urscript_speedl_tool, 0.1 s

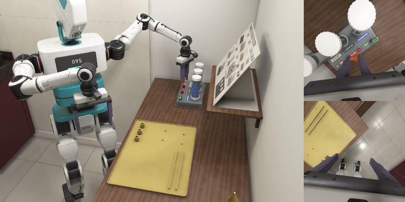R -256 733 980, 0 100 0, -92 0 -40, 128. L 202 861 1655, 0 100 0, -67 0 -74, 30. Base. Camera 985, -1 53 85, 100 1 0

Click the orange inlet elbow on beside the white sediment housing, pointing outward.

speedl(in_tool([0.000, 0.000, 0.000, 0.00, 0.00, 0.00]), a=5) # right
rq_move(0) # right
speedl(in_tool([-0.085, -0.167, 0.000, 0.03, 0.01, -0.70]), a=5) # left
rq_move(218) # left
set_base([0.000, 0.000, 0.00])
